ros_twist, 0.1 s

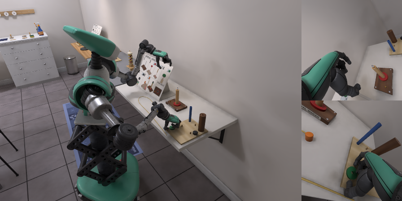R 489 -126 9, 0 -1 -100, 96 28 0, 30, tips 16 16 107, 16 78 107, 6 43 75, -10 40 66, -22 39 59. L 497 223 307, 31 -8 -95, -86 40 -31, 43, tips 15 -7 120, 15 -87 121, 6 -43 75, -10 -40 66, -21 -39 60. Base. Camera 295 -1117 840, 5 85 -52, 100 -9 -4

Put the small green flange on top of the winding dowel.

right_twist: {linear: {x: 0.000, y: 0.000, z: 0.000}, angular: {x: 0.00, y: 0.00, z: 0.00}}
right_gripper: {position: 0.028}
right_thumb: {thumb_x: 0.000, thumb_y: 0.020, thumb_z: -0.010}
right_index: {index_x: 0.000, index_y: -0.031, index_z: -0.001}
right_middle: {middle_x: 0.000, middle_y: 0.000, middle_z: 0.000}
right_ring: {ring_x: 0.000, ring_y: 0.000, ring_z: 0.000}
right_little: {little_x: 0.000, little_y: 0.000, little_z: 0.000}
left_twist: {linear: {x: 0.000, y: 0.000, z: 0.000}, angular: {x: 0.00, y: 0.00, z: 0.00}}
left_gripper: {position: 0.044}
left_thumb: {thumb_x: 0.000, thumb_y: 0.000, thumb_z: 0.000}
left_index: {index_x: 0.000, index_y: 0.000, index_z: 0.000}
left_middle: {middle_x: 0.000, middle_y: 0.000, middle_z: 0.000}
left_ring: {ring_x: 0.000, ring_y: 0.000, ring_z: 0.000}
left_little: {little_x: 0.000, little_y: 0.000, little_z: 0.000}
cmd_vel: {linear: {x: 0.000, y: 0.000}, angular: {z: 0.00}}
